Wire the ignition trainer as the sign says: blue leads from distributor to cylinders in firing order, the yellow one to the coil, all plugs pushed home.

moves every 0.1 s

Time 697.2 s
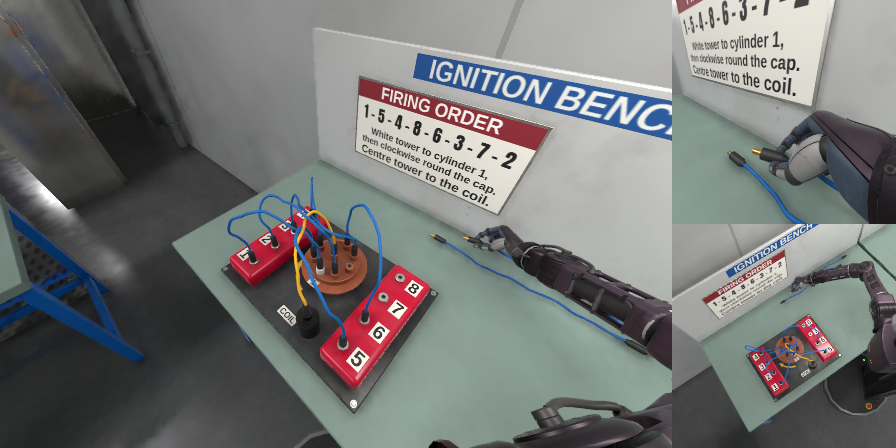C545 R595631365449574543538474589004t513527604i514550605m505538552r491535547l482535543e607576266

R477490493511484493500
R477489492511483493500
R477490491510483492500
R476489491510483492500
R477490490510484493500
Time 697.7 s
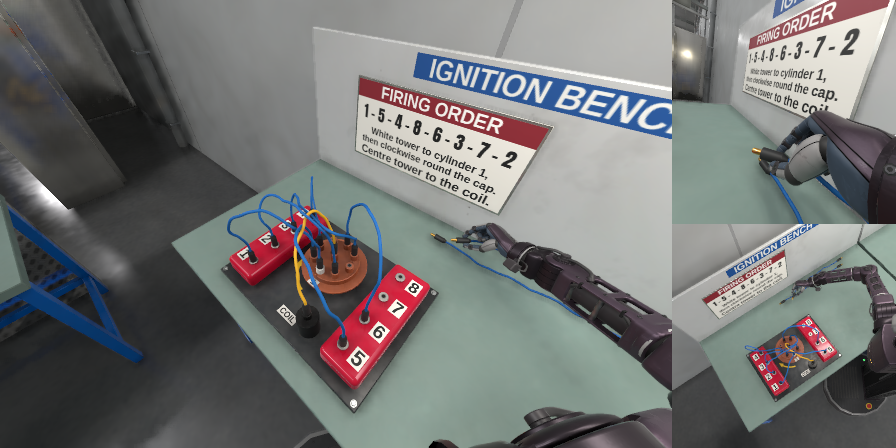C545 R584626362447574542507455589004t513527604i514550605m505538552r491535547l482535543e607581262

R477490489511484493500
R477490488511484492500
R477490488511484492500t502510497r500501500
R476491488511484492500
R476492488511484492500
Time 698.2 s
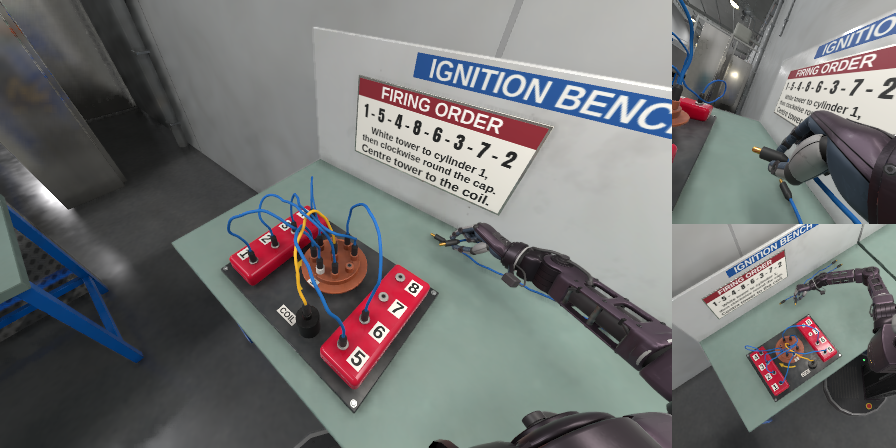C545 R575622357446573541481442579005t514527604i514550605m505538552r491536547l482535543e606583259

R476492487511484491500
R476493487511485491500
R475494486512485491500
R474495486512486490500e497507497
R474495486512486490500e497506497
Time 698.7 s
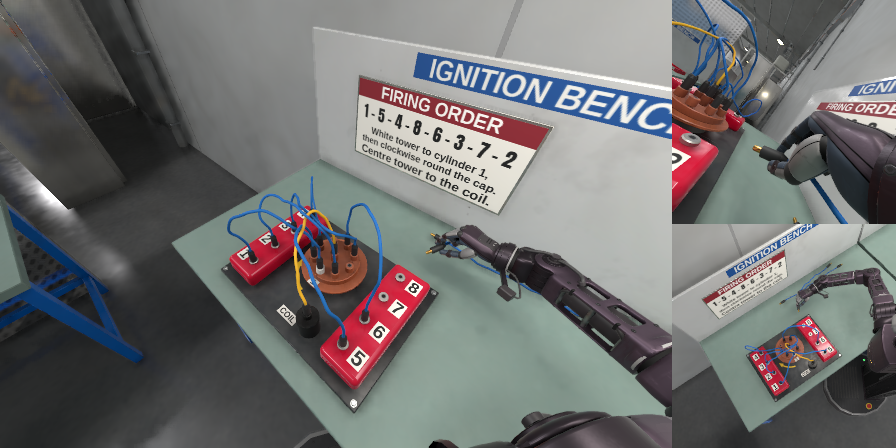C545 R562619350447574542451433555005t515527604i514550605m505538552r491536547l482535543e606585257

R473496487513487490500e498505498
R472497488513487489500e499503500
R472498489513488489500e499502501
R472498490513488489500
R472498491513488489500t499511497i501491497
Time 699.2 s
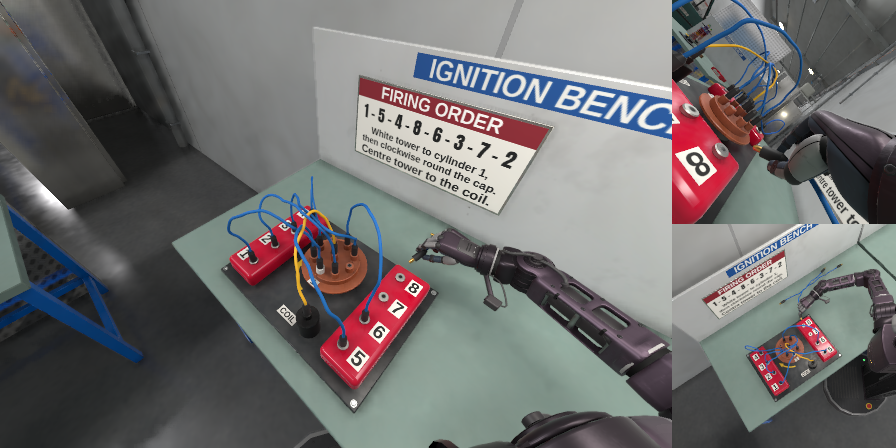C545 R549618344451573547429435528005t516527604i514550605m505538552r491536547l482535543e605586257

R472497493513487489500
R472496495513487489500
R473496496512487489500
R473495496512487489500
R473494496512487489500t498510497
